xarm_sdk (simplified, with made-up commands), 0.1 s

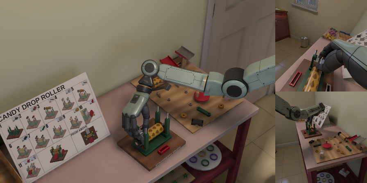R 580 442 115, -35 15 -92, 8 99 13, 19, tips 20 36 149, 28 75 150, 5 74 151, -17 70 146. Base. Camera -197 1321 1358, 51 -56 -66, -74 -67 0
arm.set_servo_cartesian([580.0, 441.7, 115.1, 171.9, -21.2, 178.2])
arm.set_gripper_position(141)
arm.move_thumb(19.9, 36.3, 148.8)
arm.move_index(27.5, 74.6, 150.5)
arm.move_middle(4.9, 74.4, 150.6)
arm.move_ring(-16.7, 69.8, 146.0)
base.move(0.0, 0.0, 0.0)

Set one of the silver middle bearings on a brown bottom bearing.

arm.set_servo_cartesian([579.9, 440.6, 114.0, 171.9, -21.2, 178.0])
arm.set_gripper_position(138)
arm.move_thumb(19.9, 35.3, 148.8)
arm.move_index(27.5, 74.6, 149.5)
arm.move_middle(4.9, 75.4, 150.6)
arm.move_ring(-16.7, 70.8, 146.0)
